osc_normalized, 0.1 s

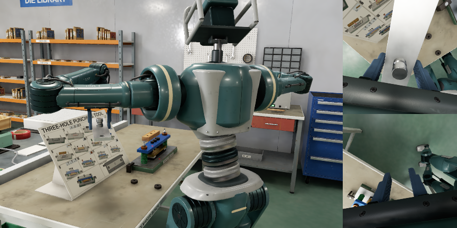R 310 -329 267, 0 0 -100, -100 1 0, 36. L 312 330 271, 0 0 -100, -21 -98 0, 58. Base. Camera -782 631 561, 85 -48 -21, -49 -87 2

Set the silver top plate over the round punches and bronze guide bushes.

[-0.016, 0.098, -0.045, 0.000, -0.001, 0.052, 0.17, 0.054, -0.087, -0.021, 0.000, -0.001, -0.041, 0.13, -0.001, 0.002, 0.001]
